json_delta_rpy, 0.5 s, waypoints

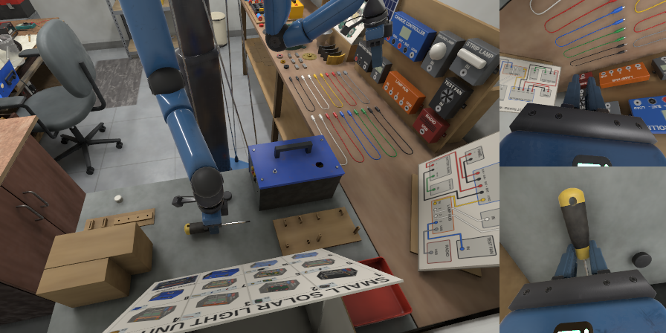R 459 -294 30, -2 -4 -100, -90 44 0, 26. L 403 423 315, 33 21 -92, -52 85 1, 16. Base. Camera 811 -401 726, -53 37 -76, 58 81 -1

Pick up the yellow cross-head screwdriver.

{"right": {"position": {"x": 12.1, "y": 54.5, "z": 98.0}, "rotation": {"roll": 15.3, "pitch": 3.4, "yaw": -27.0}, "grip": 0.00}, "left": {"position": {"x": 51.7, "y": -106.3, "z": -5.4}, "rotation": {"roll": 11.1, "pitch": -1.3, "yaw": -29.7}, "grip": 0.53}, "base": {"forward": -0.1, "left": -0.1, "turn_left": 0.0}}
